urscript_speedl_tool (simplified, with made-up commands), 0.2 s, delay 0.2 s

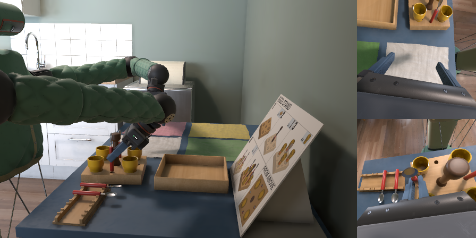R -194 336 975, -71 71 -3, -4 0 100, 11. L -110 300 1294, -14 82 -56, -97 0 25, 109. Base. Camera 419, 0 22 98, 100 -2 0

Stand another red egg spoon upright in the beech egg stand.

right: speedl(in_tool([-0.009, 0.001, 0.011, 0.00, 0.00, 0.00]), a=5)
right: rq_move(239)
left: speedl(in_tool([0.000, 0.000, 0.000, 0.00, 0.00, 0.00]), a=5)
left: rq_move(2)
set_base([0.000, 0.000, 0.00])
